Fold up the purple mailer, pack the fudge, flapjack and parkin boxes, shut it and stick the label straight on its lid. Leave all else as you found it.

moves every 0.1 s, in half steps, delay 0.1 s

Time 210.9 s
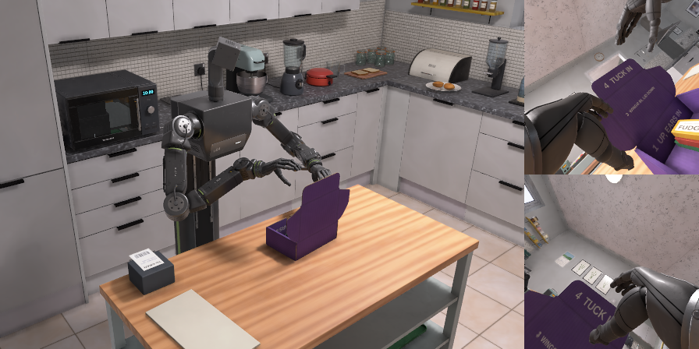C525 R536711688581544461540410481072t512497604i518581606m503581606r489582602l477582589e426739676 L566738714517571431482571568072t512503604i518419606m503418605r489418602l477418589e543738833

hold
hold
hold
hold
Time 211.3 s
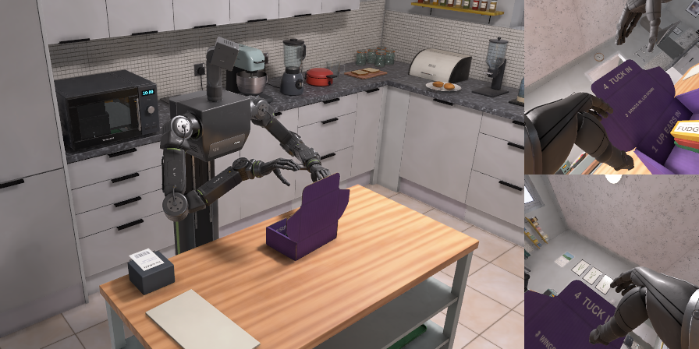C525 R535711688581544461540410481072t512497604i518581606m503581606r489582602l477582589e427739676 L565738714518571431482571568072t512503604i518419606m503418605r489418602l477418589e543738833

hold
hold
R538490493501502502500 L493520471500502500500
R580482482503504503500 L491542444500504500500
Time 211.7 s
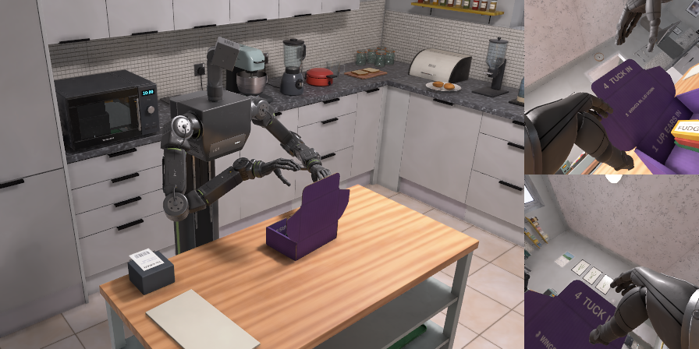C525 R535711688581544461540410481072t512497604i518581606m503581606r489582602l477582589e427739676 L565738714518571431482571568072t512503604i518419606m503418605r489418602l477418589e543738833

R612480462504504505500e604478498 L492560433
R615488446e594470494 L493562443500504500500
R600500436e571470493 L493560464
R580516434e549480498 L493550483
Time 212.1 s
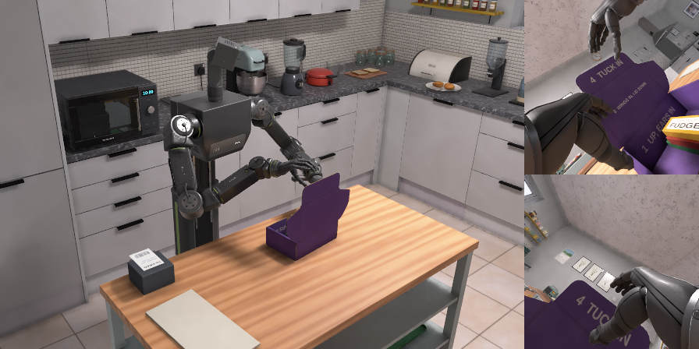C525 R552709682579547460542412479072t512497604i518581606m503581606r489582602l477582589e440736676 L565748704516571431483571569072t512503604i518419606m503418605r489418602l477418589e542742824

R555538446e528496508 L494534495
R535554462
R516548478 L498514499t501506499
Lt501509499
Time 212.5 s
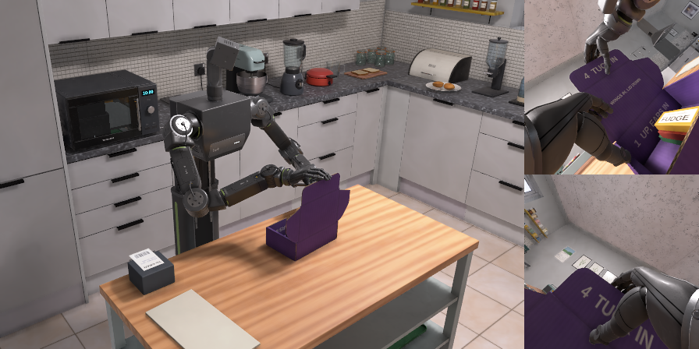C525 R561715674579546460542411479072t512497604i518582605m503581606r489582602l477582589e446735677 L564752704516571431484571569065t512496605i518419606m503418605r489418602l477418589e541744823

R503514495 Lt501511499
L501510496t502513499
Ri500494501l499498501 Lt502514498
Ri500493502 Lt502516497
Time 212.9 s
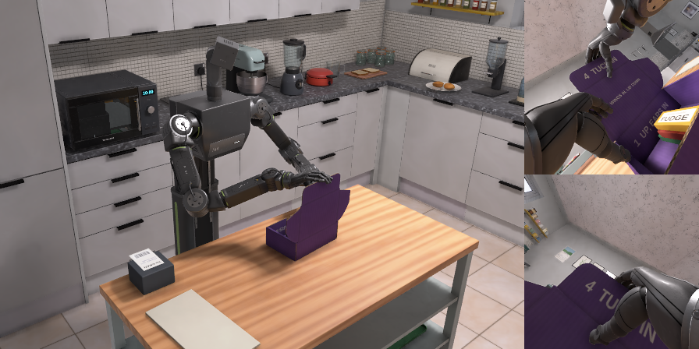C525 R562716673579546460541411480074t512497604i518586604m503581606r489582602l477584588e446736678 L564752704516571431484571569064t512495606i518419606m503418605r489418602l477418589e541744822

R490512507i500492502l499497502 Lt502517496
R469518530i500491502 Lt502518496
R450524550i500490502 Lt503520495
R439528562502502501500i500488502l499496502e455532518 Lt502521495
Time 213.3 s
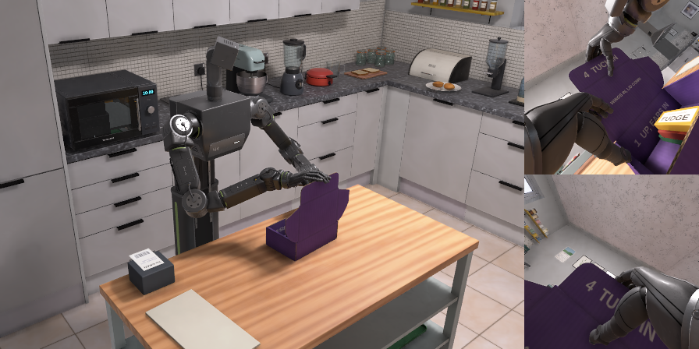C525 R559717676579546460541411480075t512497604i518587604m503581606r489582602l477585587e445737678 L564752704516571431484571569065t512496606i518419606m503418605r489418602l477418589e542744822

R447532554502502499500i500486503 Lt503522495
R468536533498502494500i500485503l499494503 L499512498500500500500t503522494
R488538514497500489500i499484503l499493503 Lt504523494
R499540502496500487500i499484503l499492504 Lt504524493
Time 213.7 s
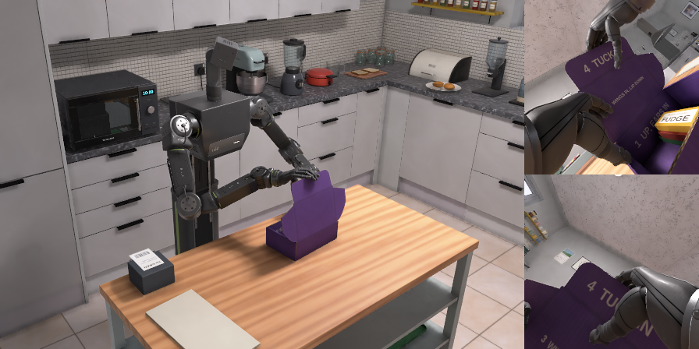C525 R551719684580543459539410481074t512497604i518587604m503581606r489582602l477586587e439741681 L564752704516570431485571569066t511497606i518419606m503418605r489418602l477418589e542744822

R504548499494500481500i499483503 Lt505525492
R504554499490500474500i499485502l499493503 Lt505525492
R492554502i499490501l498496502
R475548501497498497500i499494501l499498501 Lt505523493
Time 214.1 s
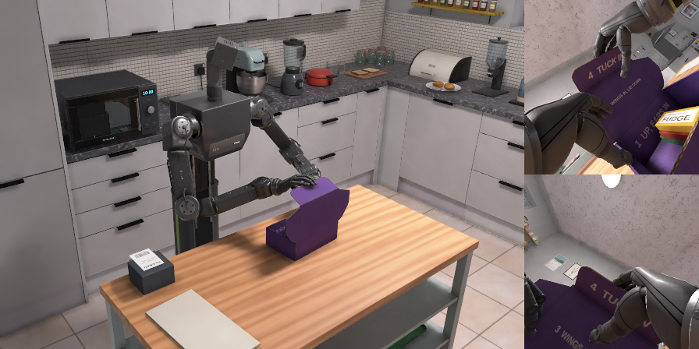C525 R551726685584532457528405485069t512497604i518576606m503581606r489582602l477578591e436746687 L564751703516570431485571569067t513498605i518419606m503418605r489418602l477418589e542744822

R467540502507498515500i499496500l499500500 Lt505521494
R469538501515500529500i499496500 Lt506520494
R477540501520500538500i499496500l500504498 Lt506518495
R489546497523500541500l501505498 Lt507517495
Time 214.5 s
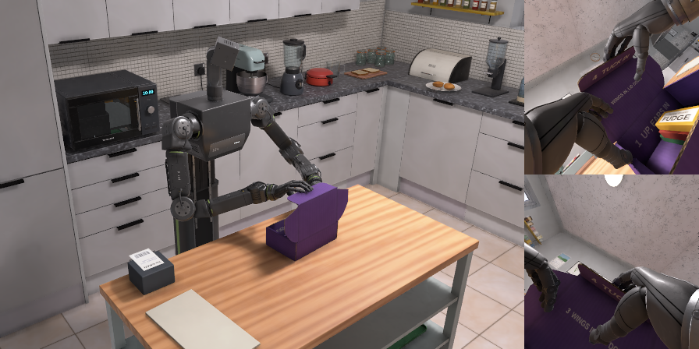C525 R547732685582539458535408483071t512497604i518579606m503582606r489582602l476577591e431749689 L565752703516570431485571569067t515498605i518419606m503418605r489418602l477418589e542744822

R496542495519500536500 L498512499
R500530494i498495501
Ri499498500m500496500r500499500 Lt502517496
Ri499500500m500494500 Lt500517496
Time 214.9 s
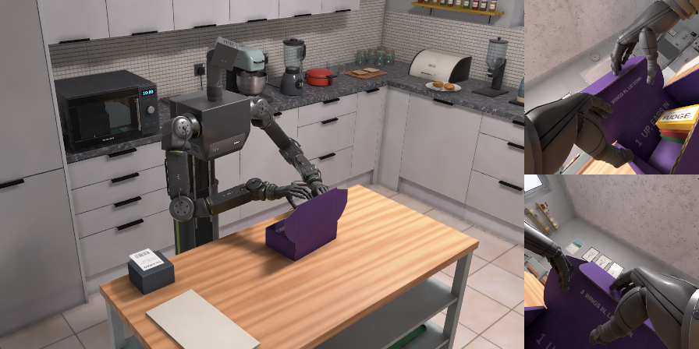C525 R546738685574556463550417475071t512497604i517576606m503586605r489584602l477582589e430747687 L565752703516571431485571569066t516497604i518419606m503418605r489418602l477418589e542744822

Ri500501500m500494500r500498500
Ri501504499m500494500r500498500 Lt497516496
R496498501501500502500i501505499m500493501r500498501 Lt500517496
R479470519501500504500r500498501 Lt498516496
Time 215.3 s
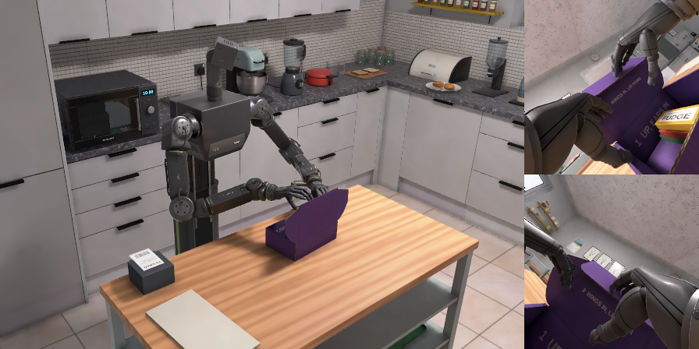C525 R546739685574557463550418474072t512497604i517579606m503584604r490583602l477582589e431747686 L564752703516571431484571569066t513497604i518419606m503418605r489418602l477418589e542744822

R458442536504500505500m500493501 Lt501517496
R437436525505500509500e472480469
R424450498505498511500r500501500 Lt500516496
R417472452m500498500 Lt499516496
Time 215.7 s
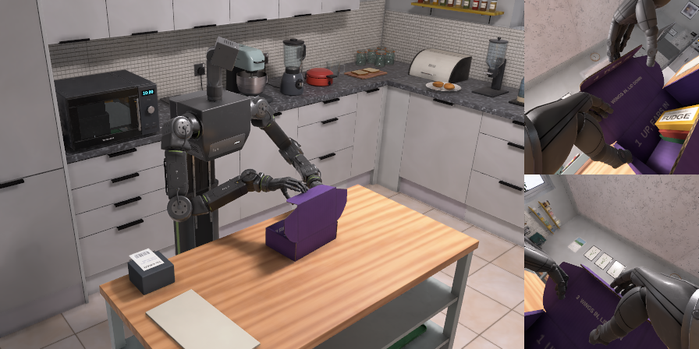C525 R538730688571560464554420473070t512497604i517581605m504579606r490581603l477582589e427744682 L564752703516571431484571569066t514498604i518419606m503418605r489418602l477418589e542744822

R414488415504496505500m500499500 Lt497516496
R415494392501498504500e385430443 Lt501516497
R421496384501498504500m500501500e388420446 L501504502
R436498384e406422457 L513472509498496501500t498516496
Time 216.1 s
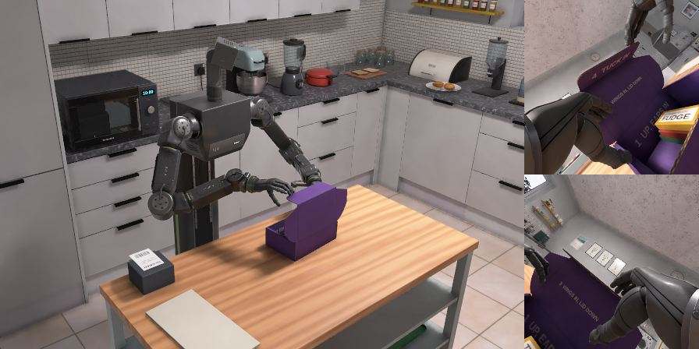C525 R524729674570563466556422473071t512497604i517581605m504579606r490582603l477582589e409734673 L564752703516571431484571569066t513498604i518419606m503418605r489418602l477418589e542744822

R454498382501498502500m499501500 L531438520496492499500t502516496
R475498384501498502500m499501500 L557412535491488498500t500513497
R496498389m500502500 L576404544488484495500t500497502
R519500390 L589414538488484495500t499492504
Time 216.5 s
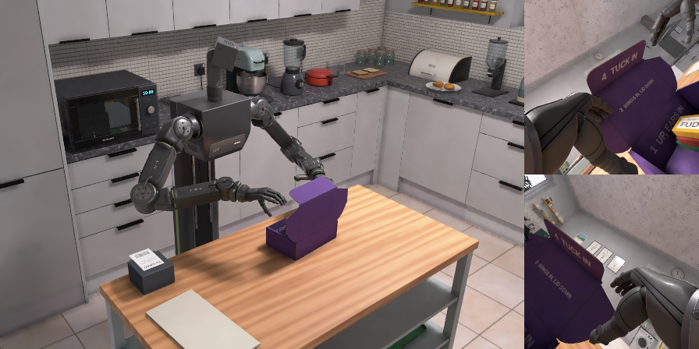C525 R519729657570564467558423473071t512497604i518582605m503580606r490582603l477582589e401726669 L570743706519569430482572567081t514513601i518419606m503418605r489418602l477418589e543742824

R540502392500500500500 L594430520491484497500t501492503
R563504391 L597448489493488498500
R576504398 L599464460495490497500t499497501
R560502428500500500500 L599478433t498499500
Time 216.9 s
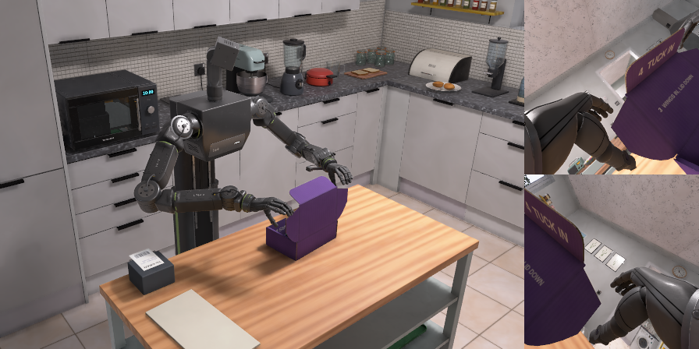C525 R526730639570564468558423473072t512497604i518582605m503581606r490582603l477582589e405723666 L586732708526565429478576561073t515504604i518419606m503418605r489418602l477418589e549736825

R535498462 L595486419
L566492436
hold
R499498502 L509496489
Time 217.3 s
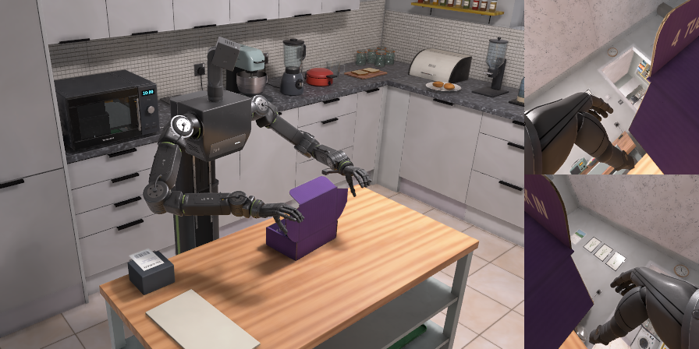C525 R532730631570564468558423473072t512497604i518582605m503581606r490582603l477582589e414722663 L600730697528564429477576560072t513503604i518419606m503418605r489418602l477418589e558731813

hold
hold
hold
hold
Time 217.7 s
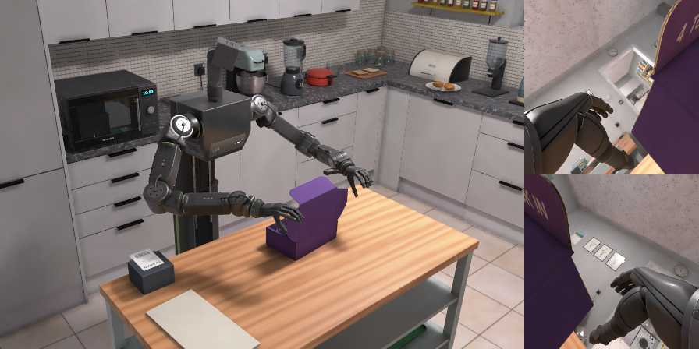C525 R532730632570564468558423473072t512497604i518582605m503581606r490582603l477582589e414722663 L601730696528564429477577560072t513503604i518419606m503418605r489418602l477418589e559730811

hold
L498500501
hold
hold
L498500501
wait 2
R507498510 L487500498
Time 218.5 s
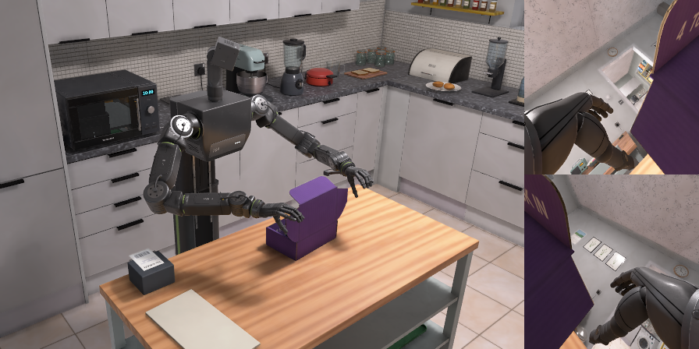C525 R532730632570564468558423473072t512497604i518582605m503581606r490582603l477582589e414722663 L601730696528564429477577560072t513503604i518419606m503418605r489418602l477418589e559730811

R516498518500498500500 L477498492500498500500
R522498525500496500500 L467498489500496500500
R521500527500496500500 L466498491
R507500531e506502500 L465500502500496500500
